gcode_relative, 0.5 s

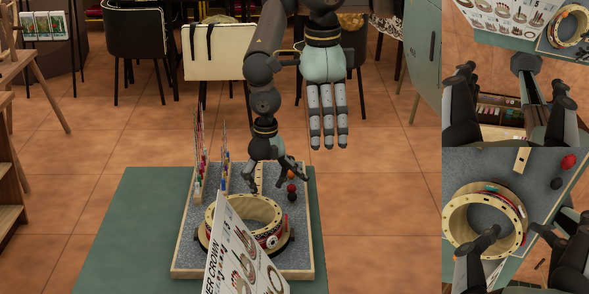R 448 -152 918, 0 0 -100, -95 -31 0, 50, tips 0 -35 145, 23 102 129, 0 33 146, -23 100 132. L 387 215 1258, 0 0 -100, 0 -100 0, 126, tips 0 76 145, 23 -74 147, 0 -74 147, -23 -74 147. Base. Camera 589 1218 1727, -2 -89 -45, -100 5 -5

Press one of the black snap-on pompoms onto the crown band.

T1 G91 G1 X-64.8 Y-72.8 Z-30.2 A-0.1 B0.2 C-19.1 S50.7
T2 G91 G1 X-0.1 Y-0.7 Z0.1
